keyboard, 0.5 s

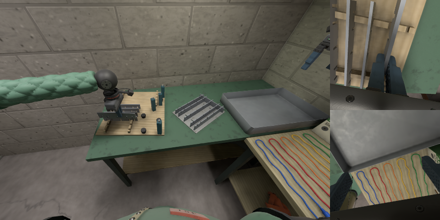R 694 212 503, 0 100 0, 100 0 3, 110. L -248 447 431, 0 100 0, -3 0 -100, 5. Base. Head -2 43. Camera 562, 0 69 72, 100 0 0

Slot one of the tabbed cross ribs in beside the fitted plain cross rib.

L> d48 r48 w14 e5 x5
